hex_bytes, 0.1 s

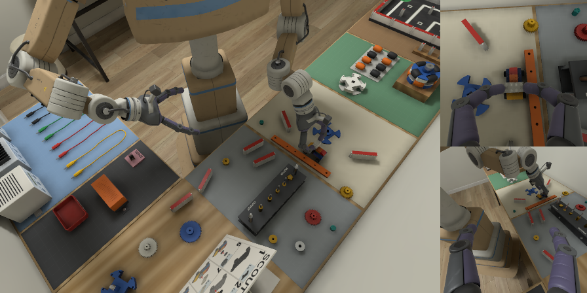R -145 626 506, 75 55 36, 34 16 -93, 126, tips 0 -74 146, 0 74 147. L 257 816 485, 36 86 -37, -71 0 -70, 28, tips 0 23 130, 0 -21 130. Base. Camera 865, -7 85 52, 100 8 0

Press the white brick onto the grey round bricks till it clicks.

8008008008008008000008008008008008008008048007E4800800800E5C800800800800800800800800800
